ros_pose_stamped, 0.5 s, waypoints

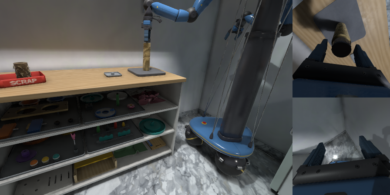R 421 -68 1065, 61 9 -79, 14 -99 0, 94. L 0 741 1014, 0 0 -100, -99 13 0, 73. Base. Camera -1140 669 996, 93 5 -37, 7 -100 4
right_pose: {position: {x: 0.4207, y: -0.0676, z: 1.0651}, orientation: {x: -0.943, y: -0.065, z: -0.325, w: 0.023}}
right_gripper: {position: 0.0940}
left_pose: {position: {x: -0.0003, y: 0.7413, z: 1.0136}, orientation: {x: 0.660, y: -0.751, z: 0.001, w: 0.001}}
left_gripper: {position: 0.0728}
base: {forward: 0.0000, left: 0.0000, turn_left: 0.000}

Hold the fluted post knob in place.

left_pose: {position: {x: -0.0003, y: 0.7416, z: 1.0128}, orientation: {x: 0.823, y: -0.569, z: 0.001, w: 0.002}}
left_gripper: {position: 0.0599}
base: {forward: 0.0001, left: -0.0001, turn_left: 0.000}
